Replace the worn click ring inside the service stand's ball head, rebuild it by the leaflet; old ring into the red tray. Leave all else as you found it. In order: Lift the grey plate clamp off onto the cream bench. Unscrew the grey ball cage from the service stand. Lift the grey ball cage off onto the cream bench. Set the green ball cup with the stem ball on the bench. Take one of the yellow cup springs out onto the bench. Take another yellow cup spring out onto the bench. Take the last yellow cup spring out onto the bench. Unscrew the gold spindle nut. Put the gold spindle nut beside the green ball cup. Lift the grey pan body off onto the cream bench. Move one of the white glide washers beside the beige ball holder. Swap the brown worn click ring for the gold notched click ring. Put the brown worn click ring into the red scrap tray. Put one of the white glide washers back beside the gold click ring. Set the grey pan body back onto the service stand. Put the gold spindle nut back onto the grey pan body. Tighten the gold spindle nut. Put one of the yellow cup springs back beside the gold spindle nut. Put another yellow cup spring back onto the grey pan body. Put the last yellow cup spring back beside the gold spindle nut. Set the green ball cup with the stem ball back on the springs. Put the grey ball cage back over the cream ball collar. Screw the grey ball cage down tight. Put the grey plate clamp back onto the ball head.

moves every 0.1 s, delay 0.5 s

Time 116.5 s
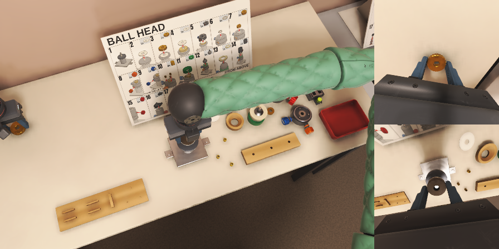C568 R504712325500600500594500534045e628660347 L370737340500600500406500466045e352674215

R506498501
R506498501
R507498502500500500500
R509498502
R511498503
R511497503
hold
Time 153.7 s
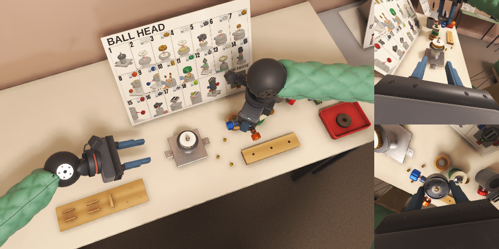C568 R544709337499600497542503591061e671676332 L476712315588535533535500406045e349683199

R463495488e457496514
R463495488e457495512
R468498489
R474501491
R484504494501500501500
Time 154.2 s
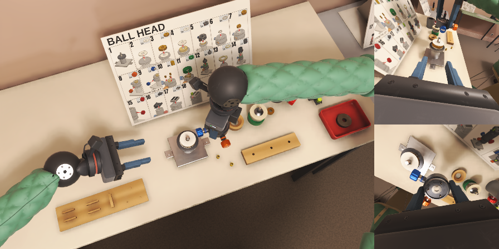C568 R523706330500600498542502591061e649671343 L476712315588535533535500406045e349683199

R493506497
R498504498
hold
hold
hold
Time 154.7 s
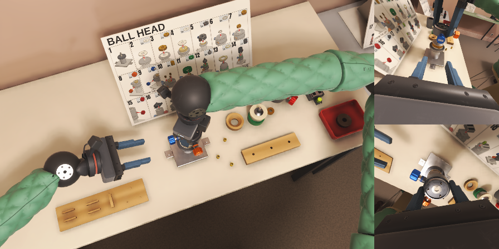C568 R505706325500600499542501591061e628668348 L476712315588535533535500406045e349683199

hold
hold
R503498500
hold
hold
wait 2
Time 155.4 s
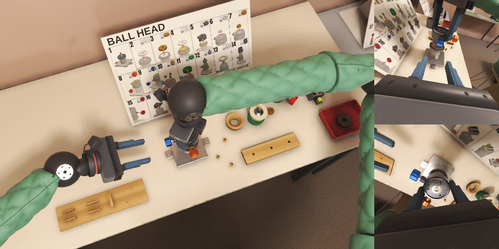C568 R503708324500600500542500591061e626669349 L476712315588535533535500406045e349683199

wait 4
R502499499
R502500500
R501502500
R501503500
R501503499
R501503499
R501503499
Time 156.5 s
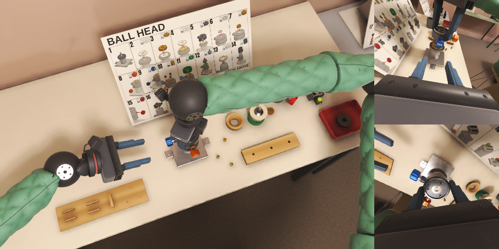C568 R504708325500600500542500591061e627670349 L476712315588535533535500406045e349683199

R501503499
R501503499
R501504499
R501503499
R501503499
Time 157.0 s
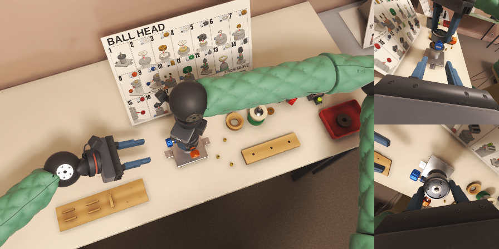C568 R504711325500600500542500591061e627671349 L476712315588535533535500406045e349683199

R501503499
R502503499
R501502500
R501502500
R501502499
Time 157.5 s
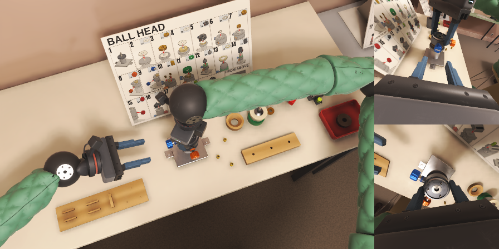C568 R504714325500600500542500591061e627673349 L476712315588535533535500406045e349683199

R501502499
R501502499
R501503499
R501502499
hold
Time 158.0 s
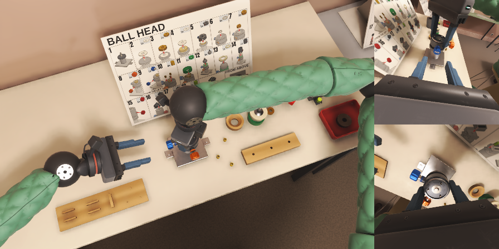C568 R504716325500600500542500591061e627674349 L476712315588535533535500406045e349683199

hold
R501499499500500500513
hold
hold
hold
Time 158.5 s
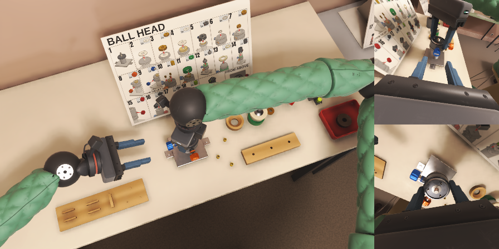C568 R504718325500600500542500591061e627675349 L476712315588535533535500406045e349683199

R501494500
R501483500
R510477503500496500500
R527479511500489500500e525495494
R543487518500482500500e542499489
R552497523500478500500
R555505525500477500462
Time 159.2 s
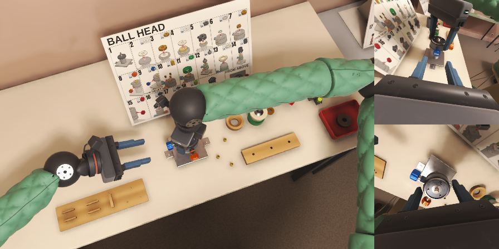C568 R504717325500600500542500591074e627675349 L476712315588535533535500406045e349683199

R555508525500477500500
R555510524500477500500e552513477
R555511523500477499500
R556513524501477499500
R553515524501477500500
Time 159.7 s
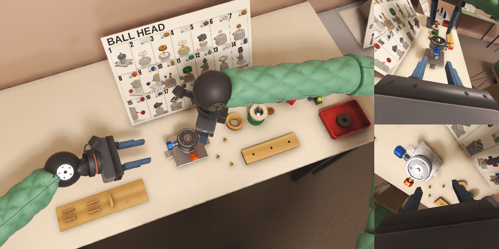C568 R520710332500600500519500598074e644673344 L476712314588535533535500406045e349684199

R552517524500478500500
R548521522500479500500e536509473
R537523516501484500500e525508479
R520524508501492500500
R505519501
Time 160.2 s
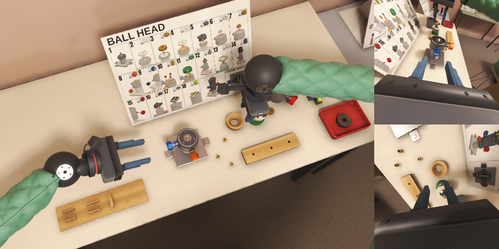C568 R550716346500600500475500597036e673680331 L476712314588535533535500406045e349683198

R500509500
hold
R500499498
hold
hold
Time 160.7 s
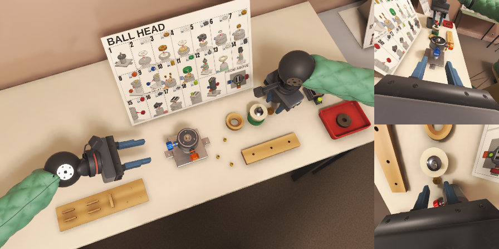C568 R571728356500600500446500584036e691686318 L476712314588535533535500406045e349684198

hold
hold
hold
R500499499
R499499499
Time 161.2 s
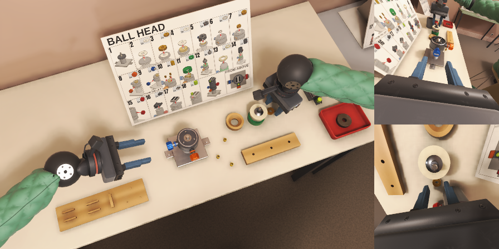C568 R571731356500600500446500584036e691687317 L476712315588535533535500406045e349684199

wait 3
R500505499
R500511499
R500512499
R500509499
R500504499
R500500499500500500478
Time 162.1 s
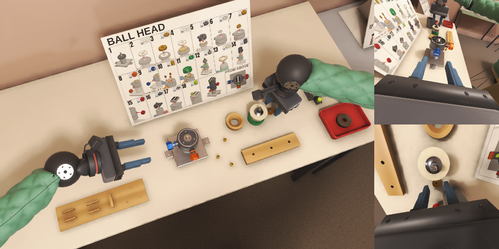C568 R571731356500600500446500584036e691687318 L476712315588535533535500406045e349684198

hold
R501499500
hold
hold
R500499499500500500492
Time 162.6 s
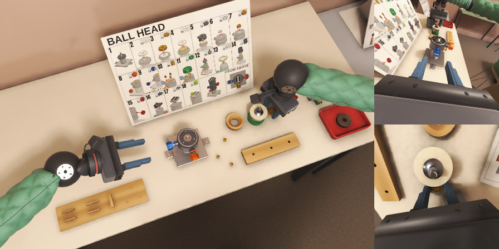C568 R571737356500600500446500584036e691690318 L476712315588535533535500406045e349684198

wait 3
R501490499
R501480499
R501468499
R499460499500499500500e494483506
R494463497500494500500e491486509
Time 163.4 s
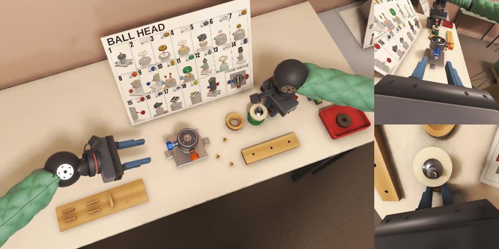C568 R571737356500600500446500584022e690690318 L476712315588535533535500406045e349684199

R490472494500488500500e488491510
R486482492500484500500
R484488492500483500500
R483492492500483500500
R483493491500482500500
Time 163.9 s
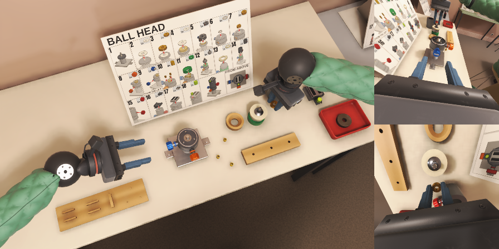C568 R570722356500600500444500583022e690685319 L476712315588535533535500406045e349684198

R484493491500482500500
R484493491500482500500
R484494491500483500500
R484494491500483501500
R484494491500482501500e485498510
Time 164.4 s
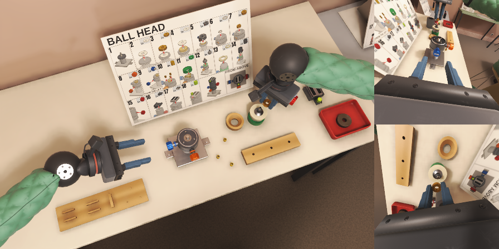C568 R562715352500600500422500563022e683681324 L476712315588535533535500406045e349683199

R484495492500482500500
R484495492500482500500
R484495492500483501500
R484495491500483501500
R485495491500483500500
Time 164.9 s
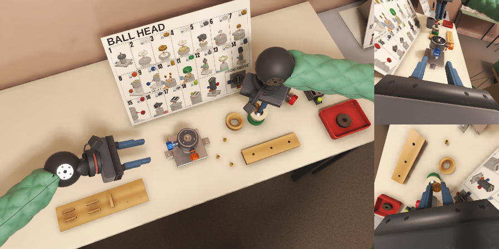C568 R552712347500600500406500533022e675681330 L476712315588535533535500406045e349683199

R485495492500483500500
R484495492500482500500
R484496491500482500500e483498509
R484496491500482500500
R484496491500483501500
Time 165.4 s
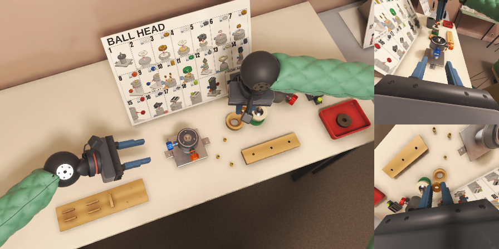C568 R543710343500600500400500500022e667680335 L476712315588535533535500406045e349683198

R485496492500483501500
R485497492500483500500
R485497492500483500500
R484497491500482500500e481500508
R485496491500482501500e483489505
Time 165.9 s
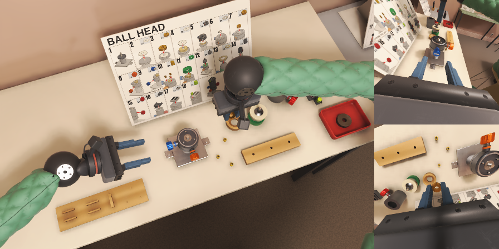C568 R533708339500600500406500466022e657679340 L476712315588535533535500406045e349684198

R484496491500482501500e484483505
R484497492500483500500e483492506
R484497492501483500500e480496506
R485500491500482501500
R484496492500482501500
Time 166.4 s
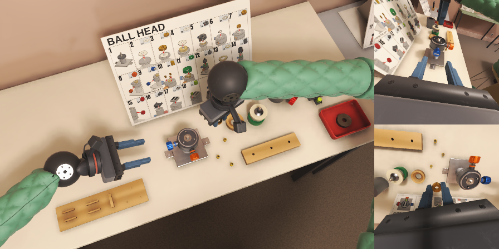C568 R524707335500600499423500437022e648679344 L476712315588535533535500406045e349683199

R484497491500482500500
R484499491500483500500
R485500491500483500500
R486501492500484500500
R487503493500485501500
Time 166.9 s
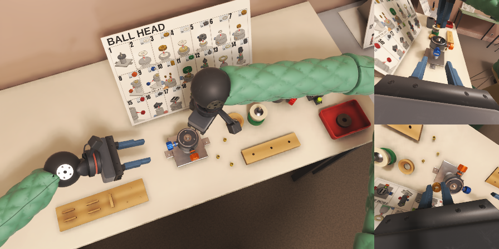C568 R515706330500600500448500415022e639673346 L476712315588535533535500406045e349684199

R491505495500490501500
R496506497500494500500
R499504498500497500500e495502501
hold
R501499499
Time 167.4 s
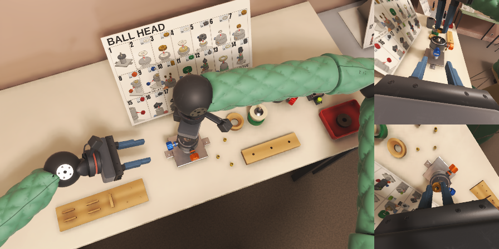C568 R506707326501600500478500402022e628675349 L476712315588535533535500406045e349684199

hold
hold
hold
hold
hold
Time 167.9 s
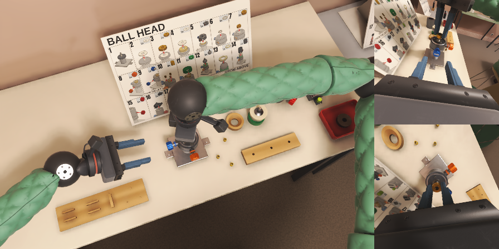C568 R504709325500600500487500401022e625676350 L476712315588535533535500406045e349683199

hold
R502498499
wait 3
R502500499
R503501499
R502502499
R502503499
R501504499
R501504500
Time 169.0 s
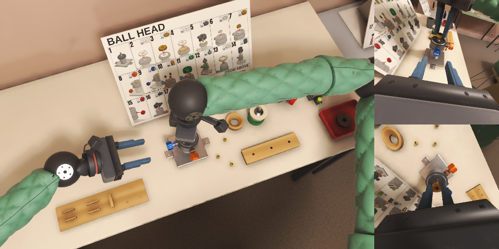C568 R504709325500600500487500401022e625676350 L476712315588535533535500406045e349683199

R502498499
R502495499
hold
hold
hold
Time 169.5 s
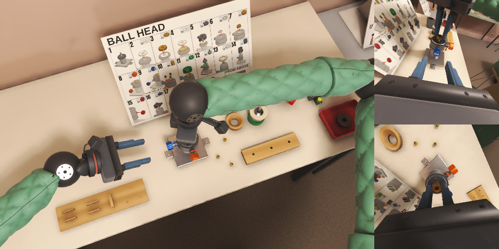C568 R504711325500600500487500401022e626677350 L476712315588535533535500406045e349683199

hold
hold
R500501500
R501502499
R502503499
